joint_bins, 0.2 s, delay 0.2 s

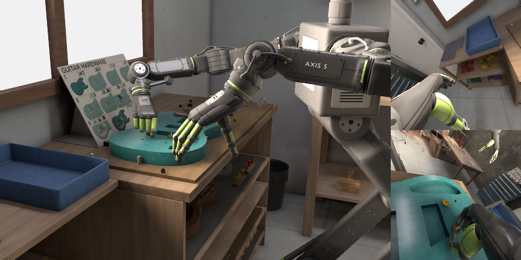R joints 75 16 -75 39 110 -83 -88, 577 -97 51, -1 0 -100, -27 96 0, 7, tips 18 30 106, 18 62 107, 7 44 72, -10 40 64, -21 39 58. L joints 68 93 -62 120 72 -64 38, 419 421 184, 0 0 -100, -99 -11 0, 96, tips 15 12 123, 21 -106 124, 4 -106 125, -13 -107 122, -28 -104 102. Torso joints 371. Base. Camera 468 1281 496, -3 -96 -29, -100 3 1

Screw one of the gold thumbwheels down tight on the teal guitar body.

121 150 128 172 116 164 189 0 128 128 128 128 128 128 128 128 127 128 128 127 129 129 127 128 128 128 128 128 128 128 255 128 128 128 128 128 128 128 128 128 128 128 128 128 128 128 128 128 128 128
